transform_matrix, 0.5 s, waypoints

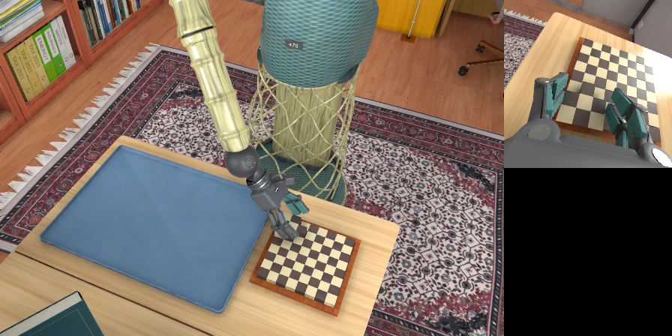R 734 195 66, 2 67 -74, 100 -3 1, 75. Camera 1443 337 1057, -63 -24 -74, -37 93 2
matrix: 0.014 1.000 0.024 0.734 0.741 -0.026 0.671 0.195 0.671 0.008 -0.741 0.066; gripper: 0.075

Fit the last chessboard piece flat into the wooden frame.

matrix: 0.020 0.999 0.029 0.735 0.741 -0.035 0.670 0.197 0.671 0.008 -0.742 0.062; gripper: 0.066
